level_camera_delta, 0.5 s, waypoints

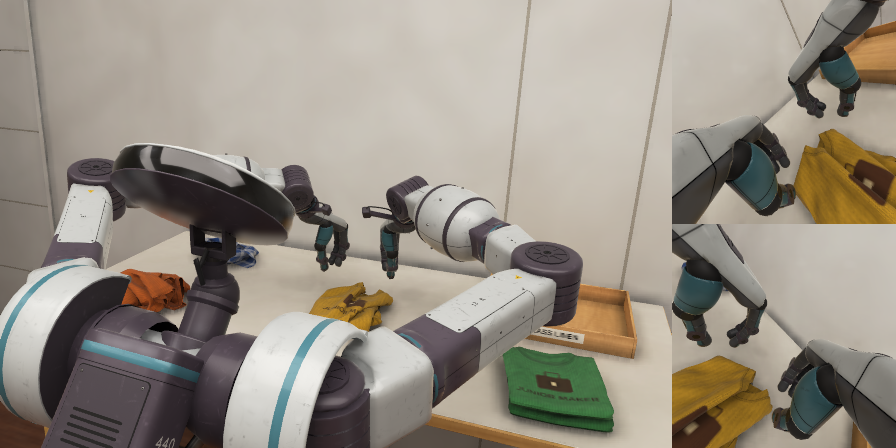R 154 572 1473, 0 100 1, -2 -1 100, 27, tips 22 35 153, 30 82 155, 6 84 154. L 0 572 1504, 1 100 1, -62 1 -79, 28, tips 22 -35 153, 30 -82 154, 6 -83 154. Base. Camera 1487, 1 30 96, 100 -3 0

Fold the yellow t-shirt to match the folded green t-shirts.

R489551536499500500503t500498501i500501501m500500501 L518551524500500501503t500502500i500499500m500500500 B500500500
